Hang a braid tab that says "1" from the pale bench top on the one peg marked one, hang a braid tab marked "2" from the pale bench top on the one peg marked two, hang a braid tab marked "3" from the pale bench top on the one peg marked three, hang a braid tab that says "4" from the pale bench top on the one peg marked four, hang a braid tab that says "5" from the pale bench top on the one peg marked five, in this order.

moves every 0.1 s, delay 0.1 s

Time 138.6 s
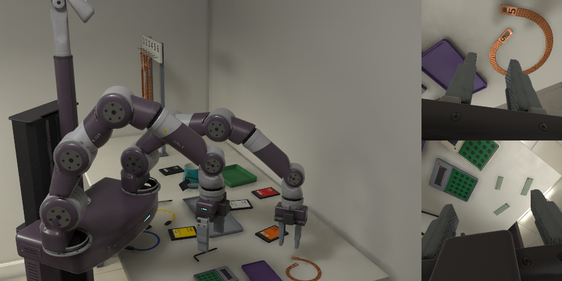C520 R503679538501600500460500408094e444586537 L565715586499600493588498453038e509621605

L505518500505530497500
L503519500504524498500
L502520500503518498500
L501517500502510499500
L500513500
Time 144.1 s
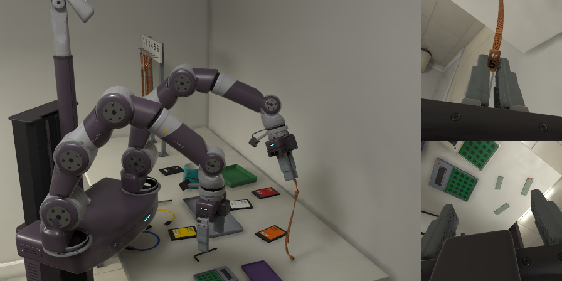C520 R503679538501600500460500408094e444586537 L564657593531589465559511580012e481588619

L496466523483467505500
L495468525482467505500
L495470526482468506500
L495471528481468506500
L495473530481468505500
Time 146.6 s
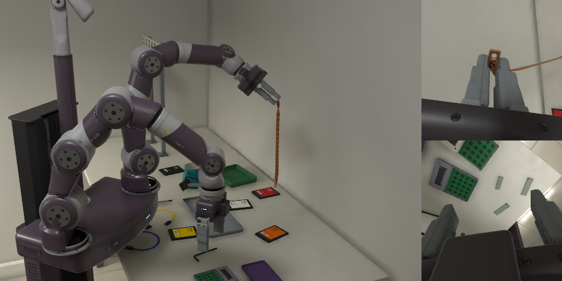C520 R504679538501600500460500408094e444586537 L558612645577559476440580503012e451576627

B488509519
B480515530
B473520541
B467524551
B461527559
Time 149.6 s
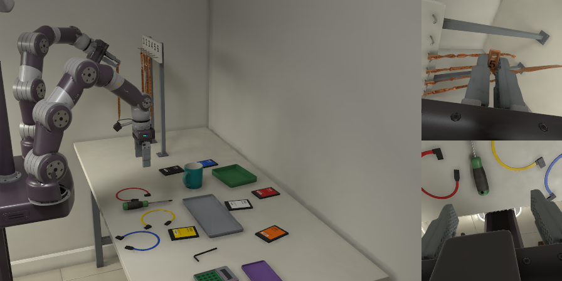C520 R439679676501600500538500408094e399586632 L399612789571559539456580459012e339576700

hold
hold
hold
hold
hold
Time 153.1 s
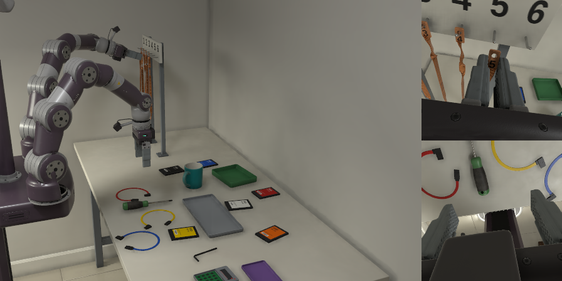C520 R439679676501600500538500408094e399586632 L421609820587534536538500407012e349587733

hold
hold
hold
hold
hold
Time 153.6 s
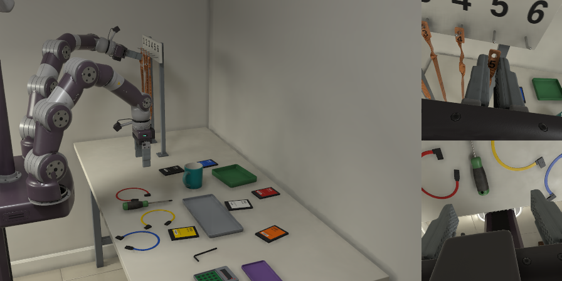C520 R439679676501600500538500408094e399586632 L421609820587534536538500407012e349587733

hold
hold
hold
hold
hold
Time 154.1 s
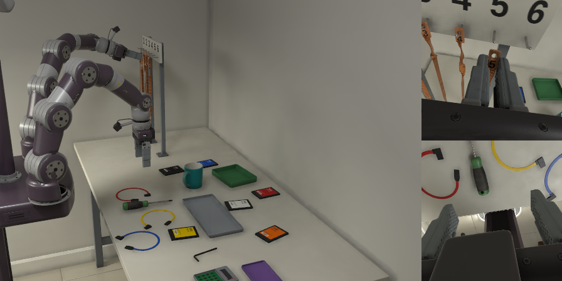C520 R439679676501600500538500408094e399586632 L421609820587534536538500407012e349587733

hold
hold
hold
hold
hold
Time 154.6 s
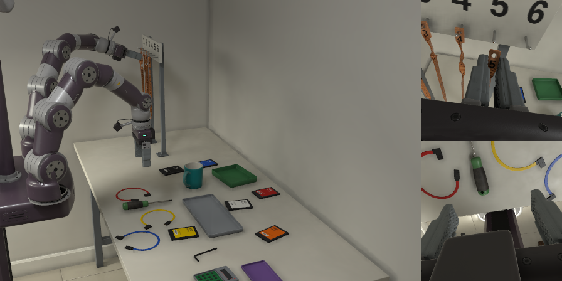C520 R439679676501600500538500408094e399586632 L421609820587534536538500407012e349587733

hold
hold
hold
hold
hold
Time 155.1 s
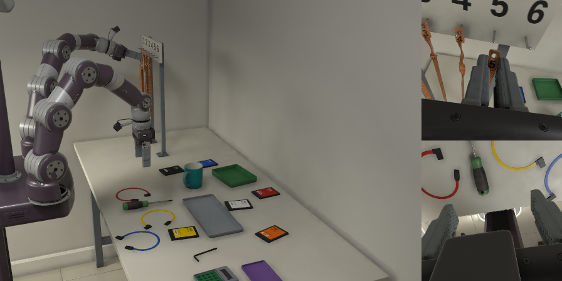C520 R439679676501600500538500408094e399586632 L421609820587534536538500407012e349587733

hold
hold
hold
hold
hold
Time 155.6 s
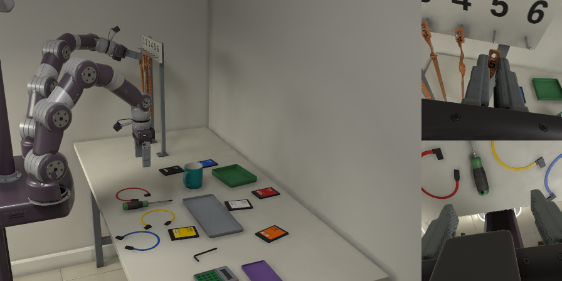C520 R439679676501600500538500408094e399586632 L421609820587534536538500407012e349587733

hold
hold
hold
hold
hold
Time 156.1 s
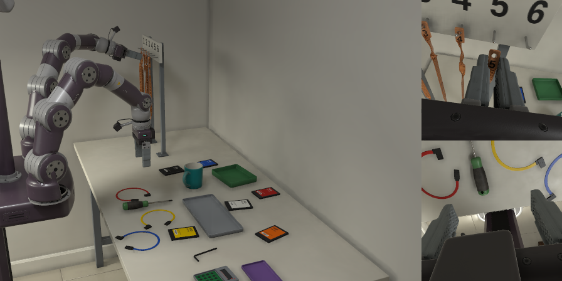C520 R439679676501600500538500408094e399586632 L421609820587534536538500407012e349587733

hold
hold
hold
hold
hold
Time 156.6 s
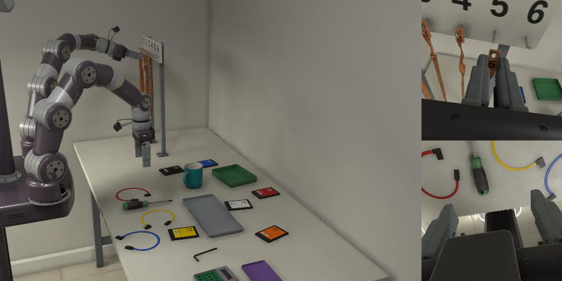C520 R439679676501600500538500408094e399586632 L421609820587534536538500407012e349587733

hold
hold
hold
hold
hold
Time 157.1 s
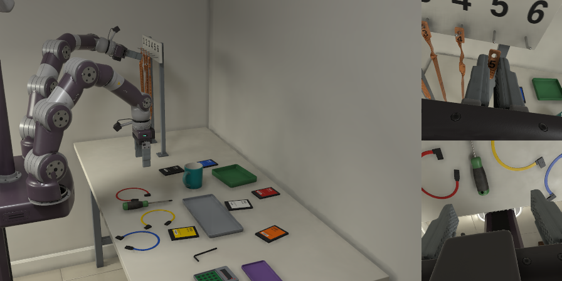C520 R439679676501600500538500408094e399586632 L421609820587534536538500407012e349587733

hold
hold
hold
hold
hold
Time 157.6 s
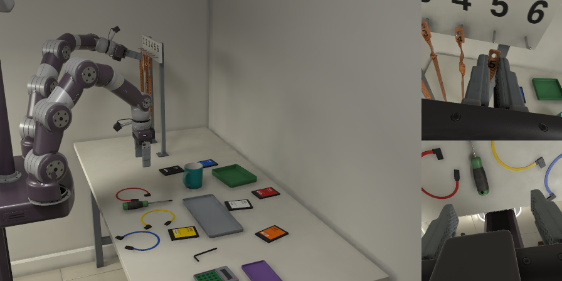C520 R439679676501600500538500408094e399586632 L421609820587534536538500407012e349587733

hold
hold
hold
hold
hold
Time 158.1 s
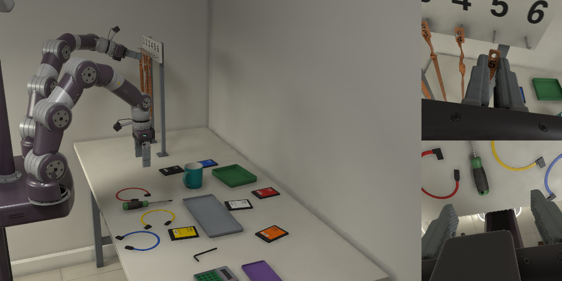C520 R439679676501600500538500408094e399586632 L421609820587534536538500407012e349587733

hold
hold
hold
hold
L502498500
L504498501
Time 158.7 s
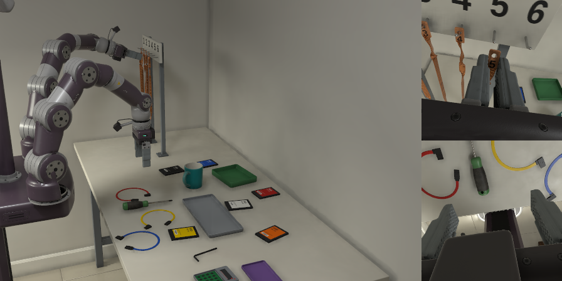C520 R439679676501600500538500408094e399586632 L421609820587534536538500407012e349587733

L507499502
L508499502500499500500
L508498502
L507498502
L506499501
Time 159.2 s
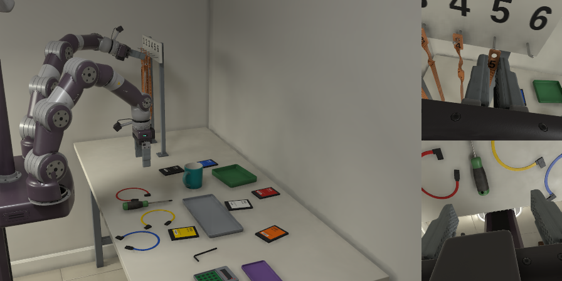C520 R439679676501600500538500408094e399586632 L425609822587534536538500408012e352589736

L504500501
L503502500
L504502500
L504502500
L504502500
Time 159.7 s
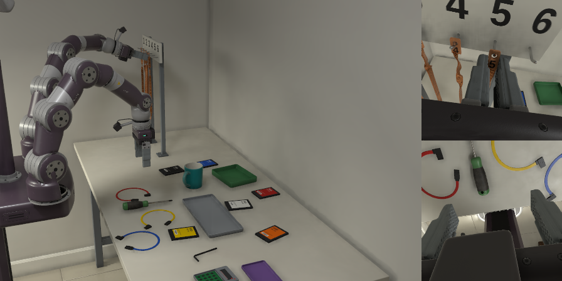C520 R439679676501600500538500408094e399586632 L427610823587534536538500408012e353590737

L504502500
L504502501
L504501501
L504500500
L504499500
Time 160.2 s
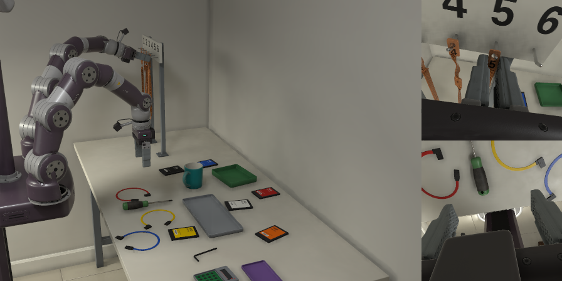C520 R439679676501600500538500408094e399586632 L430612824587534536538500408012e354592738

L503498500
hold
hold
hold
hold
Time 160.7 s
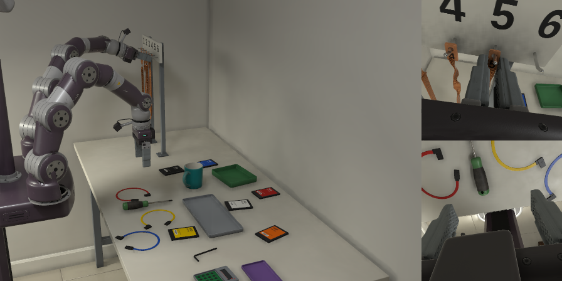C520 R439679676501600500538500408094e399586632 L432612825587534536538500408012e355593739

hold
hold
hold
L499498497
hold
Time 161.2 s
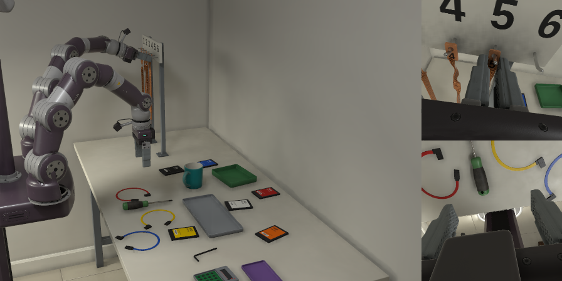C520 R439679676501600500538500408094e399586632 L432612824587534536539500408012e355593739

hold
hold
hold
hold
hold
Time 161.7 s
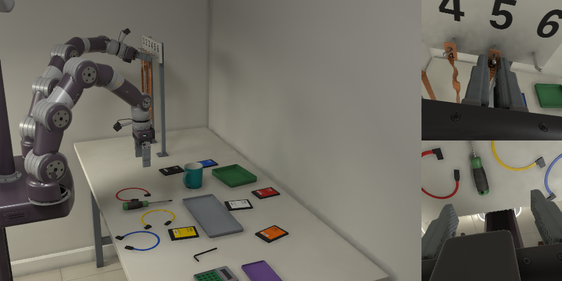C520 R439679676501600500538500408094e399586632 L431612824587534536539500408012e355592739

hold
hold
hold
hold
hold
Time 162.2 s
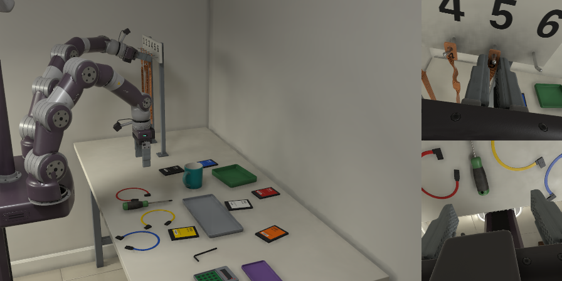C520 R439679676501600500538500408094e399586632 L431612824587534536539500408012e355592739

hold
hold
hold
L499499499500500500510
hold
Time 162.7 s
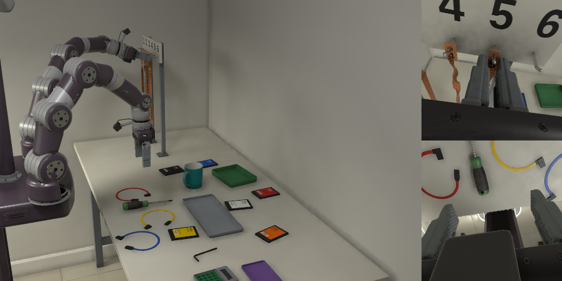C520 R439679676501600500538500408094e399586632 L431612824587534536539500408013e355592739

hold
hold
L498498497
L494498496
L487498493
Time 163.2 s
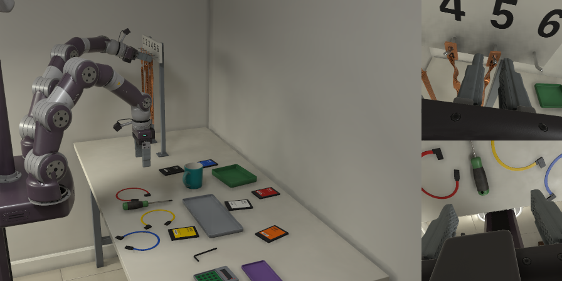C520 R439679676501600500538500408094e399586632 L431612824587534536539500408022e354592738

L479497490
L472495487500500500518
L466491485
L465490484
L470490486500501501500
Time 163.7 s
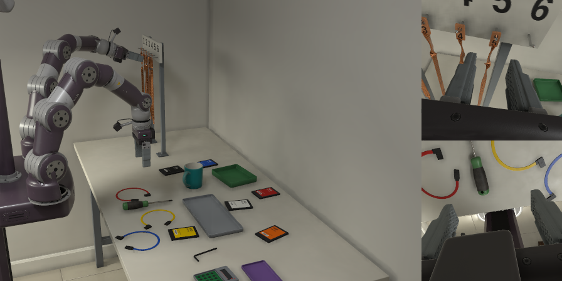C520 R439679676501600500538500408094e399586632 L419610819587534537539500408040e348586732

L478492489
L485495493
L491497496
hold
hold
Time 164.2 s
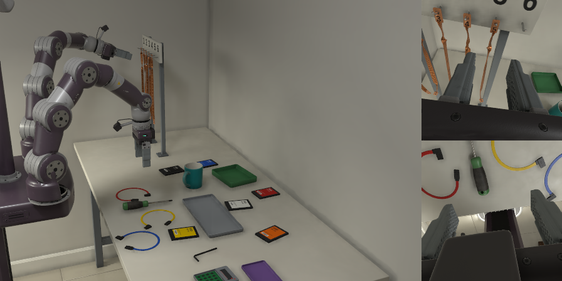C520 R439679676501600500538500408094e399586632 L408607815587534536538500408040e344583727

hold
hold
hold
hold
hold
